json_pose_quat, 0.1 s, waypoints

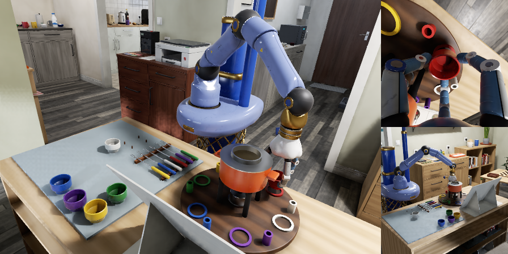R 326 476 74, -1 -1 -100, -6 100 -1, 51, tips 0 -35 146, 29 17 146, -29 16 146. Base. Camera 997 620 531, -72 -54 -44, -62 79 6
{"arm": {"position": [0.326, 0.476, 0.074], "rotation": [0.004, 0.030, -1.000, 0.004], "gripper": 0.051, "thumb": [0.000, -0.035, 0.146], "index": [0.029, 0.017, 0.146], "middle": [-0.029, 0.016, 0.146]}, "base": [0.000, 0.000, 0.000]}

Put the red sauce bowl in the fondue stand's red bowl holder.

{"arm": {"position": [0.328, 0.477, 0.060], "rotation": [0.003, 0.027, -1.000, -0.003], "gripper": 0.036, "thumb": [0.000, -0.023, 0.143], "index": [0.016, 0.008, 0.141], "middle": [-0.015, 0.009, 0.141]}, "base": [0.000, -0.001, 0.000]}
